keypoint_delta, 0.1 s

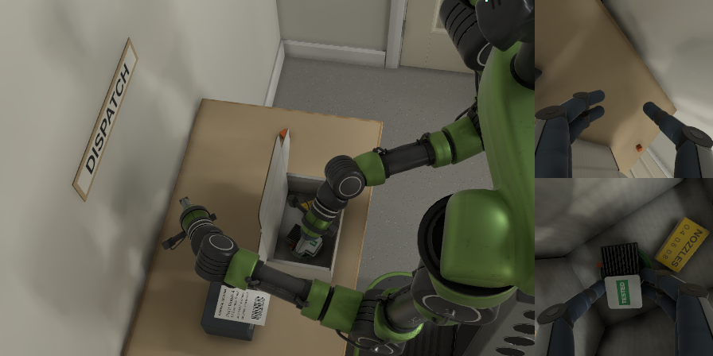R -44 1539 645, -21 98 0, 57 12 81, 43, tips 0 -30 145, 12 29 147, -12 30 146. L -298 1434 652, -22 88 41, -41 -47 78, 50, tips 0 34 145, 12 -33 146, -12 -33 146. Base. Camera 2437, -8 88 47, 100 9 0

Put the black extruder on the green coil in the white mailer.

R500500500495499493506502508t500495500i500504500m500506500 L500500500498498503502502496t500500500i500499500m500499500 B500500500
